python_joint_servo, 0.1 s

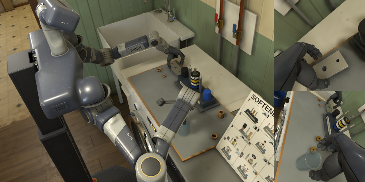R joints 71 76 -85 106 97 -67 -33, 430 -200 974, 0 0 -100, 43 90 0, 64, tips 15 7 124, 24 86 125, 7 86 125, -10 40 66, -21 39 59. L joints 41 55 -62 77 34 -70 22, 629 246 905, 0 0 -100, -100 -1 0, 62, tips 15 -8 124, 24 -85 126, 7 -85 126, -10 -40 66, -21 -39 60. Torso joints 588. Base. Camera 44 -940 1839, 20 74 -64, 92 -37 -15
right.servo_j([1.234, 1.321, -1.484, 1.854, 1.692, -1.166, -0.582])
right.gripper.move(0.064)
right.move_thumb(0.015, 0.007, 0.124)
right.move_index(0.024, 0.086, 0.125)
right.move_middle(0.007, 0.086, 0.125)
right.move_ring(-0.010, 0.040, 0.066)
right.move_little(-0.021, 0.039, 0.059)
left.servo_j([0.708, 0.956, -1.075, 1.336, 0.593, -1.216, 0.391])
left.gripper.move(0.062)
left.move_thumb(0.015, -0.008, 0.124)
left.move_index(0.024, -0.085, 0.126)
left.move_middle(0.007, -0.085, 0.126)
left.move_ring(-0.010, -0.040, 0.066)
left.move_little(-0.021, -0.039, 0.060)
torso.move(0.588)
base.move(0.000, 0.000, 0.000)

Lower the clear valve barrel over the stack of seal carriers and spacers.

right.servo_j([1.239, 1.303, -1.504, 1.854, 1.673, -1.154, -0.589])
right.move_index(0.024, 0.087, 0.125)
right.move_ring(-0.010, 0.041, 0.066)
